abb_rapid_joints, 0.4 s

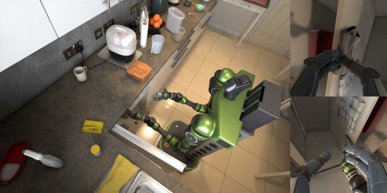R joints -14 -23 128 103 -18 82, 499 -41 720, 78 50 -37, -32 -20 -93, 28, tips 0 -23 145, 12 21 147, -12 22 146. L joints -12 -8 97 69 22 110, 618 181 555, 82 11 -56, 56 7 83, 0, tips 0 8 144, 12 -3 147, -12 -3 146. Torso joints 306. Base. Camera 251 693 1903, 23 -49 -84, -84 -54 9
T_ROB_R: MoveAbsJ [-13.9,-23.2,127.9,103.4,-18.0,82.0], vmax, fine, tool0;
T_ROB_R: g_MoveTo 27.5;
T_ROB_R: Set_thumb [0.0,-23.0,145.3];
T_ROB_R: Set_index [11.5,21.5,146.5];
T_ROB_R: Set_middle [-11.5,21.8,146.4];
T_ROB_L: MoveAbsJ [-12.5,-8.5,96.6,68.9,21.5,110.4], vmax, fine, tool0;
T_ROB_L: g_MoveTo 0.0;
T_ROB_L: Set_thumb [0.0,8.4,143.9];
T_ROB_L: Set_index [11.5,-3.2,146.6];
T_ROB_L: Set_middle [-11.5,-3.4,145.9];
Set_torso [305.7];
Set_base [0.0,0.0,0.0];

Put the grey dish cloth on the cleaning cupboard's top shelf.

T_ROB_R: Set_thumb [0.0,-23.3,145.6];
T_ROB_R: Set_index [11.5,22.1,146.4];
T_ROB_R: Set_middle [-11.5,22.1,146.6];
T_ROB_L: g_MoveTo 39.6;
T_ROB_L: Set_thumb [0.0,31.3,145.5];
T_ROB_L: Set_index [11.5,-29.0,146.2];
T_ROB_L: Set_middle [-11.5,-29.0,146.5];
Set_base [-0.1,0.0,0.0];
